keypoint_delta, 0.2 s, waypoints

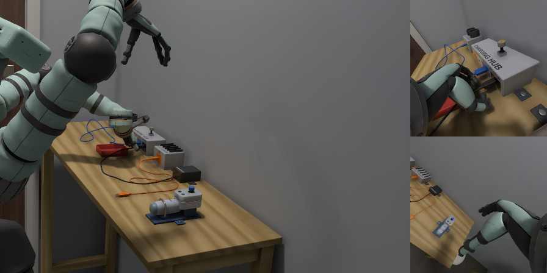R -128 186 1269, 0 100 0, 88 0 48, 81, tips 13 -10 103, 18 89 104, 3 90 105. L -200 592 1838, 44 87 24, 49 0 -87, 16, tips 14 -20 91, 14 -59 92, 5 -36 62. Base. Camera 614, 3 27 96, 100 -9 0

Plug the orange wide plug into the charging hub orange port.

R500500500 L499500500502500496498500504t500501500i500499500m500500499 B500500500
